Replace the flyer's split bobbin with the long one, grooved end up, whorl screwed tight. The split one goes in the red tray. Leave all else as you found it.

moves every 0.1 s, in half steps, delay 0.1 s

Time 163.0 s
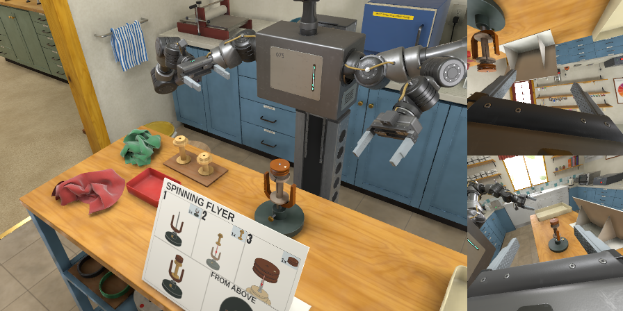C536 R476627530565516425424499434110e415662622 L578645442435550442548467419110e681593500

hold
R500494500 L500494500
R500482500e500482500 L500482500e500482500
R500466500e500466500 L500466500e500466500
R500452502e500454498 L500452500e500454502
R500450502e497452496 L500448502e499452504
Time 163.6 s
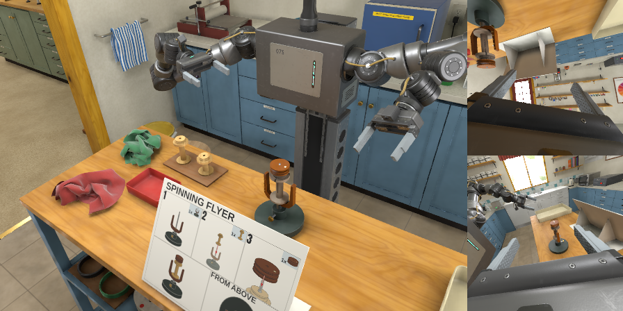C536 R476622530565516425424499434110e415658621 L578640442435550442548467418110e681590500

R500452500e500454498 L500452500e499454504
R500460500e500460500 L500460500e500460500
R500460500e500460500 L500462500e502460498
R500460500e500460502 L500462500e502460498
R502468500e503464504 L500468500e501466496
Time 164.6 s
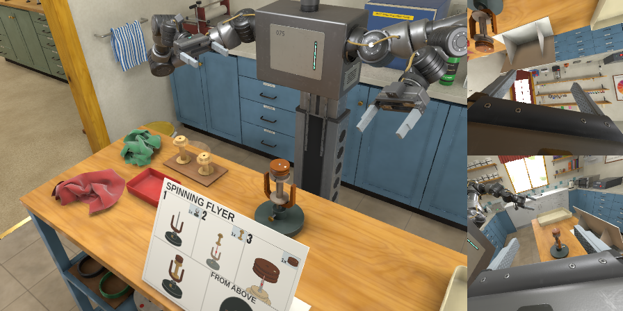C536 R476608530565516425424499434110e416642622 L578626442435550442548467419110e681573499

hold
hold
L500500498
L501504496
L505508491500502500500e509524494
L506510489e513536492
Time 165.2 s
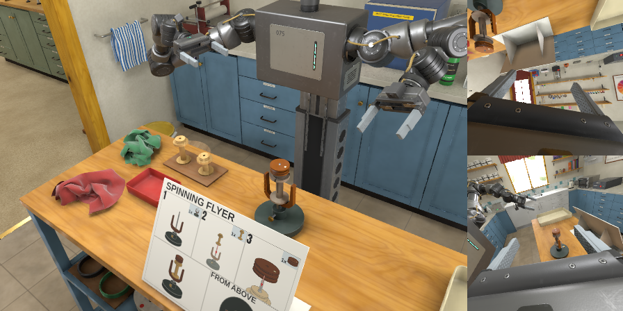C536 R476607530565516425424499434110e415642622 L578626442435550442548467418110e681574499

L505514485500504500500e512544488
L503520483500506498500e511552484
L499526480500508498500e508560478
L491530481500510498500e505566473
L485536482499514496500e496568466
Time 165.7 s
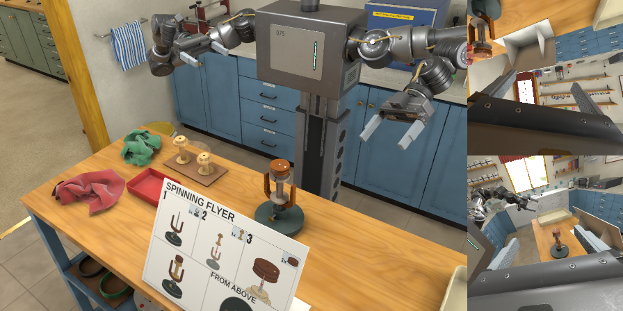C536 R476607530565516425424499434110e415642622 L579631437433550446543467416110e684586496

L473538486499518496500e489574459
L461540488499522494500e479576451
L448540493497526492500e468572443
L437540499494530491500e457562438
L426538505494534489500e444556435
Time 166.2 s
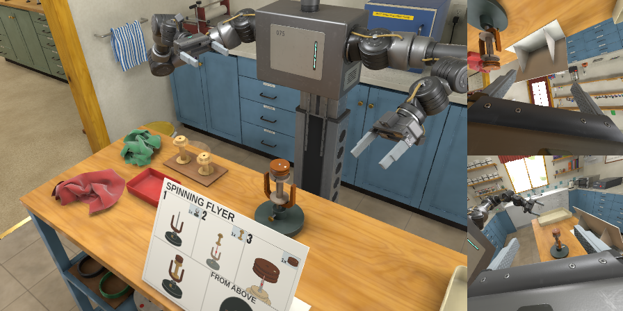C536 R476607530565516425424499434110e415642622 L569641434426553459524463410110e681605485

Re500502500 L417532510492540487500e433546430
L411524515487544484500e423532428
L408516520483546483500e412512428
L409512524480548479500e405496431
Re500500498 L415506527478548477500e402476440
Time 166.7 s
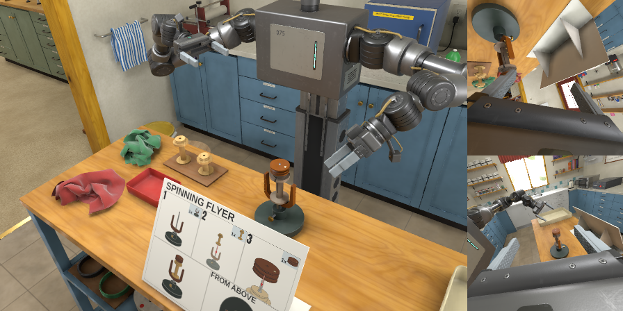C536 R476607530565516425424499435110e415642622 L547648438422560482484453413110e663615467

Re500498498 L424502529475548474500e397460447
L438502527474546470500e401446456
L451502523474544468500e401436466
L466502516473542464500e407424478
L483500509473538462500e417414490
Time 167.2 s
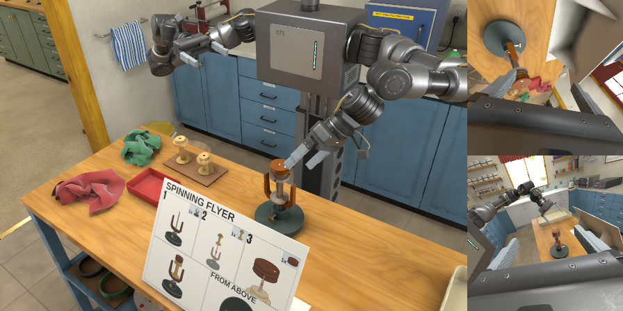C536 R476607530565516425424500435110e416642622 L530649444436577497439447441110e637604454

L498494500473534462500e421414499
L511490492475528462500e432416508
L520486486477522463500e440418515
L527480479478516465500e449420521
L530474476480512469500e457428524
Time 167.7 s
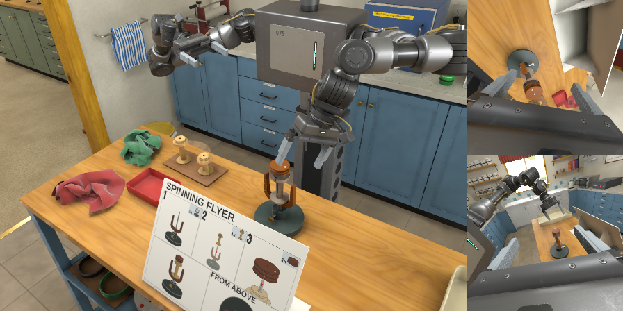C536 R476607530565516425424500434110e415642622 L532647442464593492411463471110e619583454

L529472479483510472500e464436525
L527470479486508476500e472444525
L525474481486504480500e477456522
L520478484489502486500e483468517
L515484491494502491500e488478512
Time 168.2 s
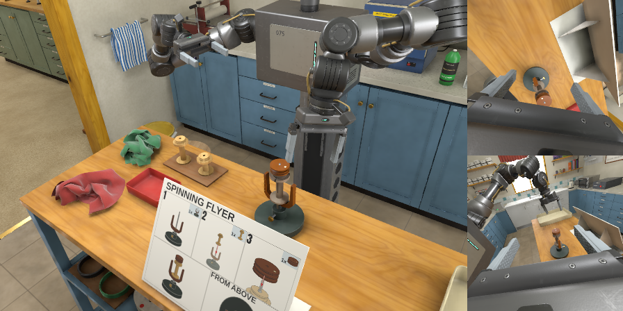C536 R476607530565516425424499434110e415642622 L539640437484597481404480482110e610567460

L507492495497502494500
hold
hold
hold
R501510496509504503466 L487504520503508495470e481488507
R504524489517506507500 L471510544507516493500e460478515
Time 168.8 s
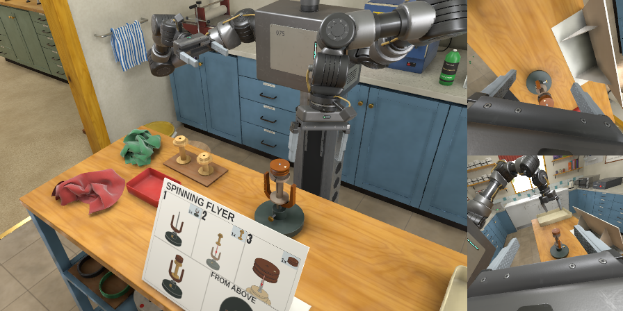C536 R476607530565516425424500434110e415642622 L540639436487597479403483483110e608564461

R505536483526510510500 L455516567512524488500e438478517
R504544479530514511500 L447522580516530485500
R506548477535516512500 L442524585518534485500
R506548477535516512500e491428461 L445524581516534487500
R508546476535518514500e490414467 L457520566514528489500
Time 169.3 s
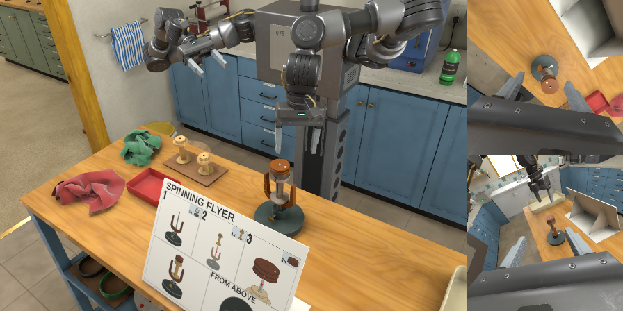C536 R477617526555538426418507443076e414632613 L529643453494599491400495504080e593560465

R506546479533520515500e496412464 L468512550511520492500
R507544481533520515500e503412457 L485506529508510497500e475500506
R507544481533520515500e510412452 Le492500501
R506546479531520515500e517410446
R506546477531522515500e524410441 L502498498500500500500
